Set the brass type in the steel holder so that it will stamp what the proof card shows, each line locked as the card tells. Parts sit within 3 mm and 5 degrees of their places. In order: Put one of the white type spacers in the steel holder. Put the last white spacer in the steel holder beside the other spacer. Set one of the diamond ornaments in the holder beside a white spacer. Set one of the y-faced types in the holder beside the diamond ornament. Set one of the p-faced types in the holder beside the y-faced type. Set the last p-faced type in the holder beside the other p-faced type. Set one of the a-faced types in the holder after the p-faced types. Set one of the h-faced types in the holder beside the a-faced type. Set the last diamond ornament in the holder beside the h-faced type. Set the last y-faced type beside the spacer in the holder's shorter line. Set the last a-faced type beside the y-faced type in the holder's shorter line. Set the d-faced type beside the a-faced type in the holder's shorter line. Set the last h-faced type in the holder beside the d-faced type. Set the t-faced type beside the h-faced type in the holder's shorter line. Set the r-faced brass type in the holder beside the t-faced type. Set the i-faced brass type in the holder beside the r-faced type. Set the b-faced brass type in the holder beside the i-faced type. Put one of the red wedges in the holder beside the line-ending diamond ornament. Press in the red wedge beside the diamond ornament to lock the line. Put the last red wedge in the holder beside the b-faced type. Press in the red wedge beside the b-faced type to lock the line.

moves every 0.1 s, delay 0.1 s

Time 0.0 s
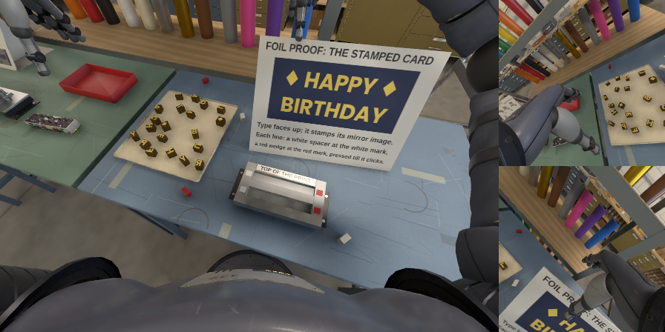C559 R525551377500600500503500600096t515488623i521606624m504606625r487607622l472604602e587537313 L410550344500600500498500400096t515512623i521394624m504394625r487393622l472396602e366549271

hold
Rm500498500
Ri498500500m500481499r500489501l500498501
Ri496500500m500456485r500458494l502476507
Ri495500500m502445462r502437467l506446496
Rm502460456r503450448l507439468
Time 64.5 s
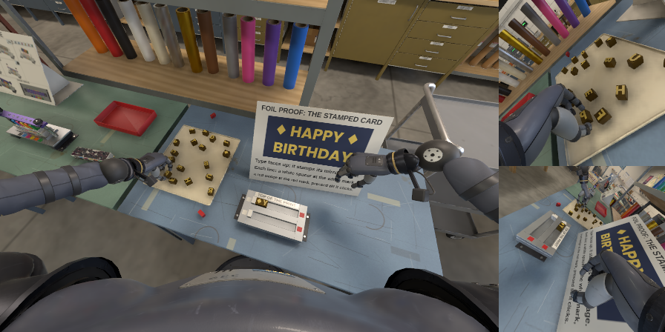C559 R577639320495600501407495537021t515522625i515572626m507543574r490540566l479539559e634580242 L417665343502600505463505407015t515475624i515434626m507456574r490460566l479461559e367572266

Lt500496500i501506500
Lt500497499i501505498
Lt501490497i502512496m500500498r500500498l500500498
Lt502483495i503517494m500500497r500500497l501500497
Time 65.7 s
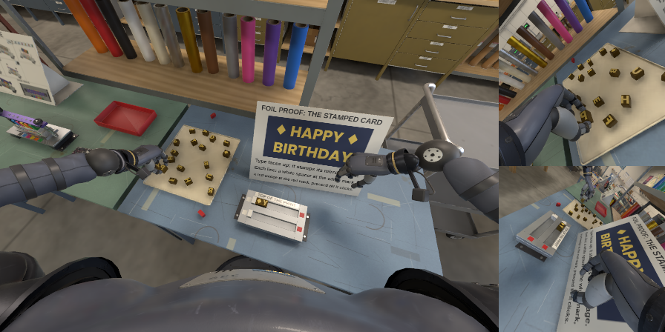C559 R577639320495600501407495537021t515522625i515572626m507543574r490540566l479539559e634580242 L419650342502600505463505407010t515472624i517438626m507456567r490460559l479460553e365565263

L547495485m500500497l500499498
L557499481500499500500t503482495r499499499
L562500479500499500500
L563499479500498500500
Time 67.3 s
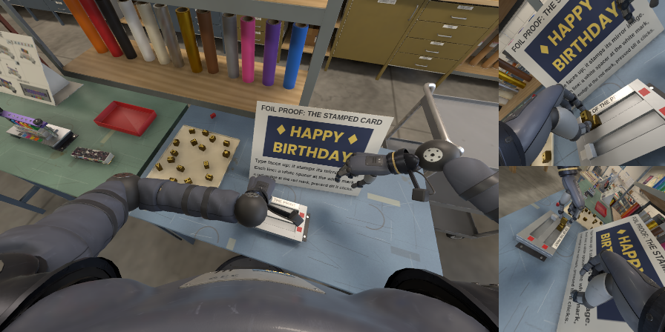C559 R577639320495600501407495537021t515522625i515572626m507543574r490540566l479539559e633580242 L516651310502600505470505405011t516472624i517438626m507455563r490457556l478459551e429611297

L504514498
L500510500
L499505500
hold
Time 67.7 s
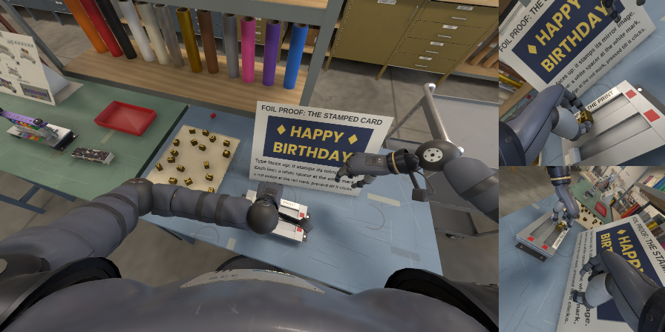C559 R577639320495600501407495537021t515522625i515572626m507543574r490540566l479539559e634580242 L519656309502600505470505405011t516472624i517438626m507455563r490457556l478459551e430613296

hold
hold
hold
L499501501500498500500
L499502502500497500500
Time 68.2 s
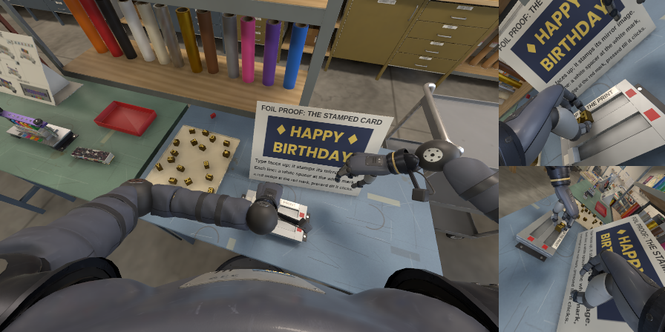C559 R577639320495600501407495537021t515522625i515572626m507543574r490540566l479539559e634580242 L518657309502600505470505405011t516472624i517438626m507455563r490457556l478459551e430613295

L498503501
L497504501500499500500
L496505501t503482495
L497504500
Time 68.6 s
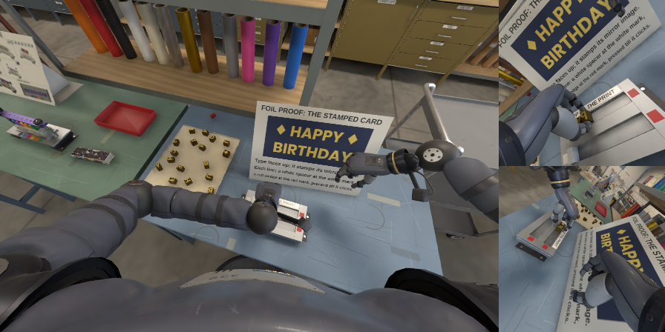C559 R577639320495600501407495537021t515522625i515572626m507543574r490540566l479539559e633580242 L517658310502600505473505404011t516472624i517438626m507455563r490457556l478459551e429613294

L498503500
hold
L499501500
L499502500
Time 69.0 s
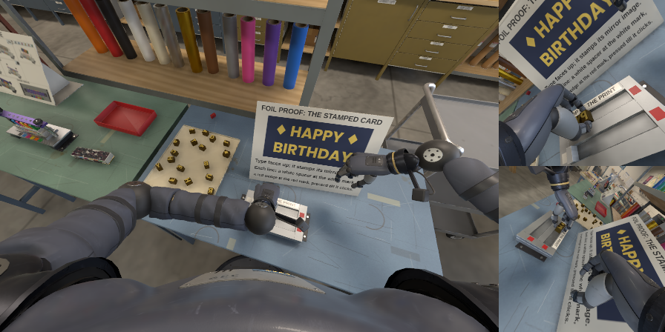C559 R577639320495600501407495537021t515522625i515572626m507543574r490540566l479539559e633580242 L517659310502600505473505404011t517472624i517438626m507455563r490457556l478459551e428613294

hold
hold
Lt502487496i501514495
Lt500495499i500505499
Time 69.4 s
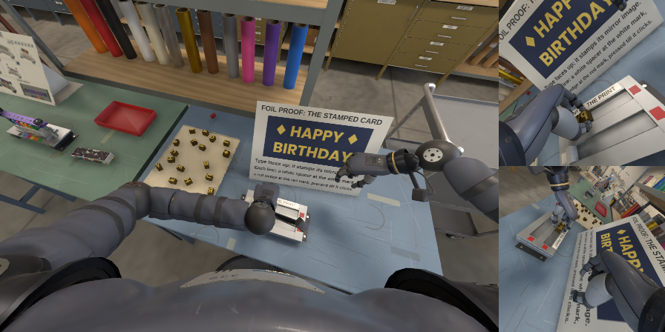C559 R577639320495600501407495537021t515522625i515572626m507543574r490540566l479539559e633580242 L517660310502600505473505404011t517472624i517438626m507455563r490457556l478459551e428614294

Lt500501500i500499500
Lt500502500i500498500
Lt500504500i500497500
Lt500505500i500497500
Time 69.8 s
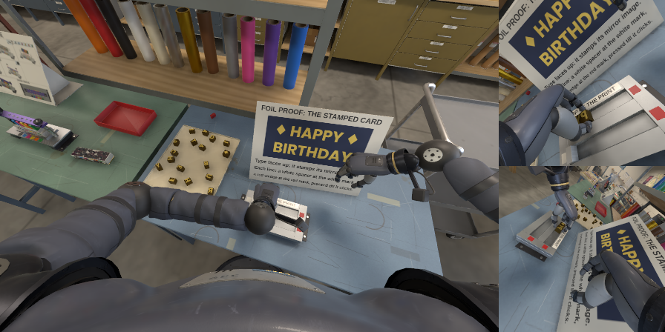C559 R577639320495600501407495537021t515522625i515572626m507543574r490540566l479539559e633580242 L517660310502600505473505404013t517473624i516435626m507455563r490457556l478459551e428614294

L500501500t499508500i500493499m500501505r500502503l500500503
Lt498508500i499495499m500502507r500501503l500501503
Lt498507501i499496500m500501508r500502506l501502506
Lt498506501m500500506r500501503l500501504
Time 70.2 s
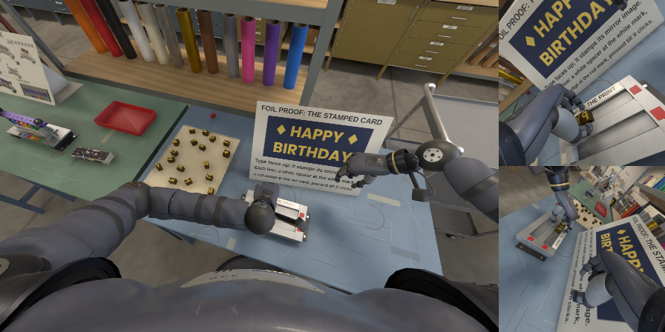C559 R577639320495600501407495537021t515522625i515572626m507543574r490540566l479539559e633580242 L517660310502600505473505404021t516479624i516429625m507457568r490458559l478459553e428614294

L500499499t498505501m500500504l500500503
L500490499t498505501r500500502l500500502
L499479500m499500502e502493508
L498474501500501500500t500496500r500500502
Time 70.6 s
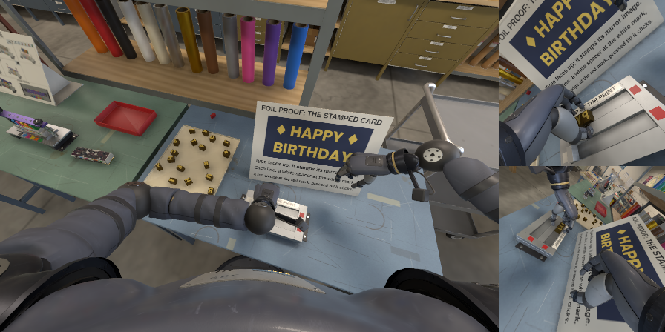C559 R577639320495600501407495537021t515522625i515572626m507543574r490540566l479539559e634580242 L517657310502600505473505404027t514484625i515428626m507457573r490459562l478460558e428612296

L493476502500504500500t501494500m500500501r500500502l501500501
L478482506500512501500r500500502
L460488510500520501500
L444491514499527500500r500501501l500500501e419453497
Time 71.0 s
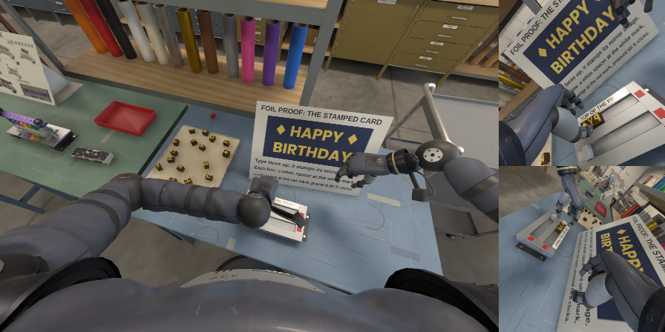C559 R577639320495600501407495537021t515522625i515572626m507543574r490540566l479539559e633580242 L510648312501600505461505408022t515479625i515428626m506457574r490459565l479461559e415605298

L435492515499532500500e410438488
L432492515499534500500e417431477
L435492515499534499500e434432471
L447491514499528499500e456442476
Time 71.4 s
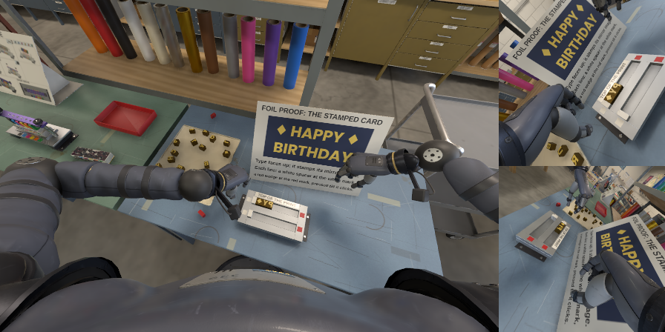C559 R577639320495600501407495537021t515522625i515572626m507543574r490540566l479539559e634580242 L483645317502600503424504435022t515479625i515428626m506457574r490460566l479461560e382577290

L459493512500521499500e473455483
L465495510500518499500e485462490
L471496508499514499500
L480497506500509500500
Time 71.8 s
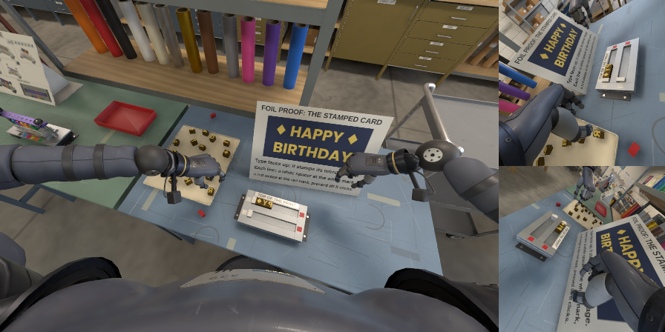C559 R577639320495600501407495537021t515522625i515572626m507543574r490540566l479539559e633580242 L466642322505600502408505462022t515479625i515428626m506457574r490460566l479461560e373561284

L490499503500505500500
L496500501
hold
hold
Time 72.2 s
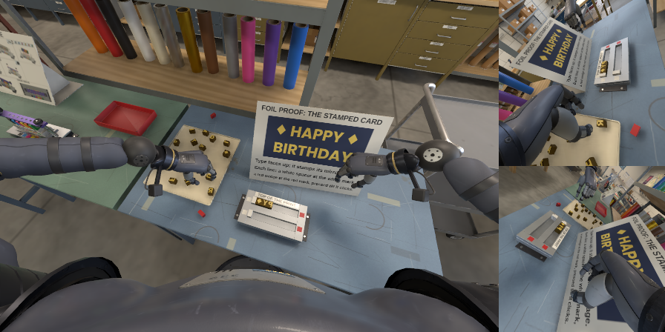C559 R577639320495600501407495537021t515522625i515572626m507543574r490540566l479539559e634580242 L462641323505600502405506468022t515479625i515428626m506457574r490460566l479461560e373559284

hold
B500500498
B500500494
B499500488
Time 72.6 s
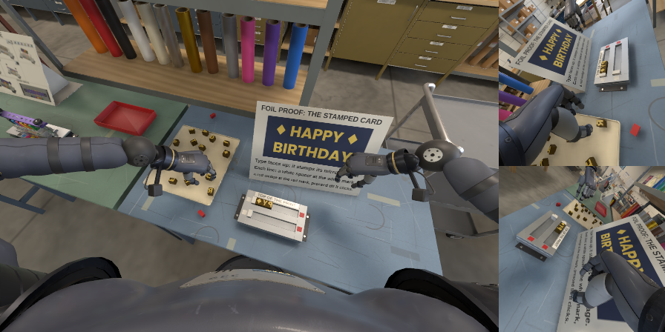C559 R577639320495600501407495537021t515522625i515572626m507543574r490540566l479539559e634580242 L462641323505600502405505468022t515479625i515428626m506457574r490460566l479461560e373559284

B499500482
B498500476
L501500500 B498500471
L501500500 B498500465
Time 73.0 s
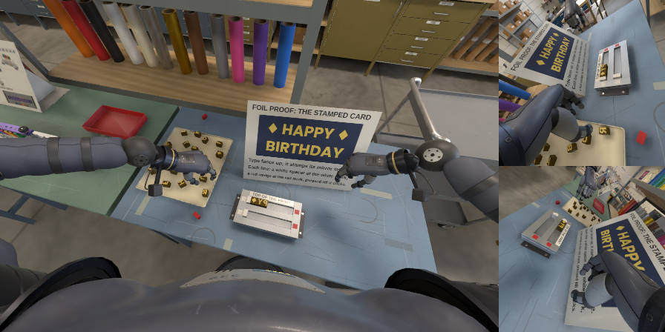C559 R577639320495600501407495537021t515522625i515572626m507543574r490540566l479539559e634580242 L462641323505600502405505468022t515479625i515428626m506457574r490460566l479461560e373559284

R500500499 B498500460
B497500455
R501500499 B496500451
B496500446
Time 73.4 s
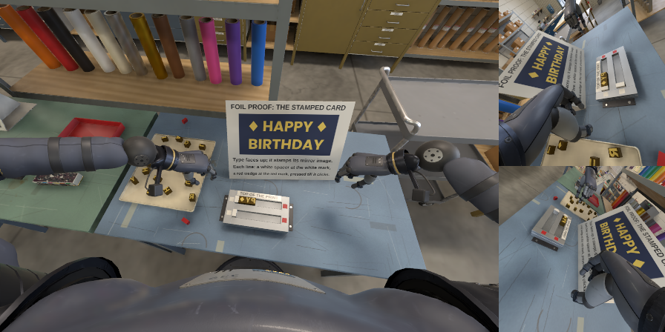C559 R577639320495600501407495537021t515522625i515572626m507543574r490540566l479539559e634579241 L462641323505600502405505468022t515479625i515428626m506457574r490460566l479461560e373559283

B496500442
L501499500 B496500438
B496500434
B495500430
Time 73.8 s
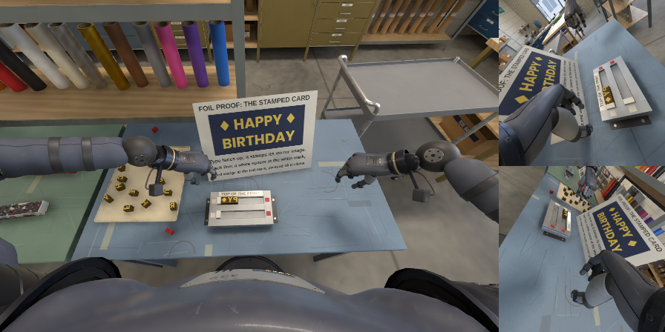C559 R577639320495600501407495537021t515522625i515572626m507543574r490540566l479539559e634579242 L462641323505600502405505468022t515479625i515428626m506457574r490460566l479461560e373559284

L500500500 B495500426
B495500424
B495500421
B494500419
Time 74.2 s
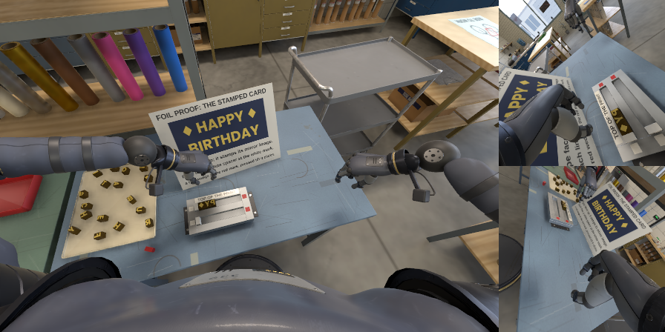C559 R577639320495600501407495537021t515522625i515572626m507543574r490540566l479539559e634579242 L462641323505600502405505468022t515479625i515428626m506457574r490460566l479461560e373559284

B494500416
B494500415
R501499499500501500500 B494500414
B494500413
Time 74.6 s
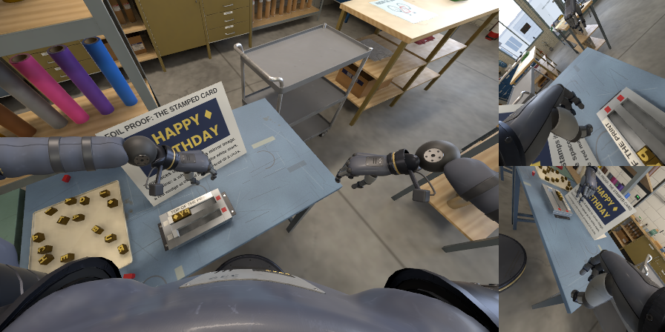C559 R577639320495600501407495537021t515522625i515572626m507543574r490540566l479539559e634579241 L462641323505600502405505468022t515479625i515428626m506457574r490460566l479461560e373559284

B494501412
B494501412
B494501412
B494501413
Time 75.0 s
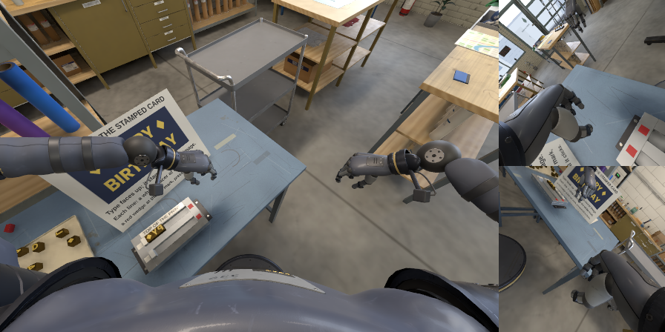C559 R577638320495600501408495538021t515522625i515572626m507543574r490540566l479539559e634579241 L462641323505600502405505468022t515479625i515428626m506457574r490460566l479461560e373559284

B494501415
B495501417
B495501418
L500500500 B495501420
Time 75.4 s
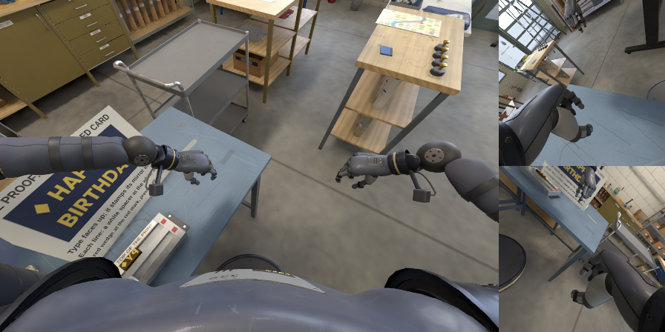C559 R577638320495600501408495538021t515522625i515572626m507543574r490540566l479539559e634579241 L462641323505600502405505468022t515479625i515428626m506457574r490460566l479461560e373559284

B494501423
B495500426
B495500430
R499500500 B496500433
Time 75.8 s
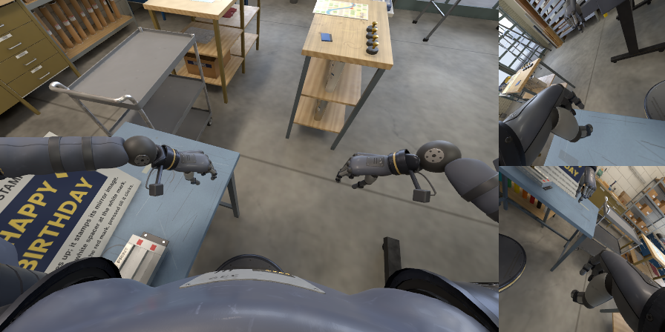C559 R577638320495600501408495538021t515522625i515572626m507543574r490540566l479539559e634579242 L462641323505600502405505468022t515479625i515428626m506457574r490460566l479461560e373559284

B496500437
B496500440
B496500445
L499500499 B497500450
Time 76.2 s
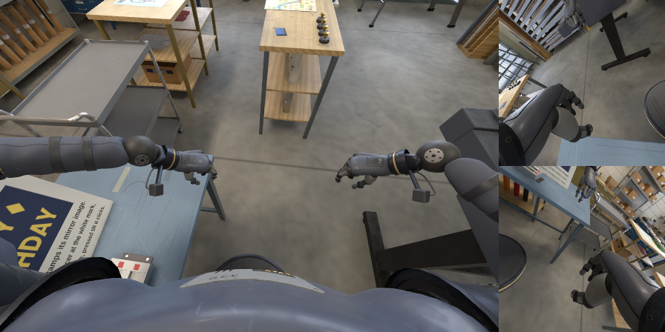C559 R577639320495600501408495538021t515522625i515572626m507543574r490540566l479539559e634579241 L462641323505600502405505468022t515479625i515428626m506457574r490460566l479461560e373559284

B497500455
R499500501 B497500459
B497500464
B498500470
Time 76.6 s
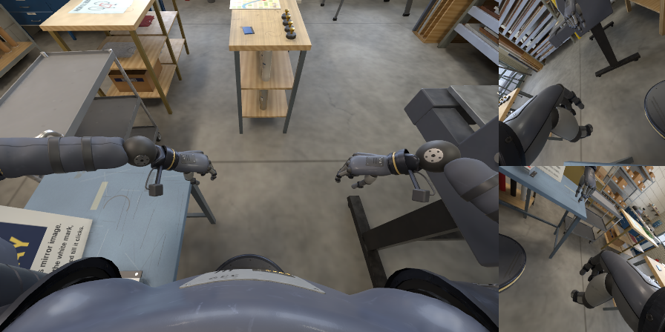C559 R577639320495600501408495538021t515522625i515572626m507543574r490540566l479539559e634579242 L462641323505600502405505468022t515479625i515428626m506457574r490460566l479461560e373559284

B499500476
R499500500500499500500 B499500481
L499500500 B499500487
B499500493
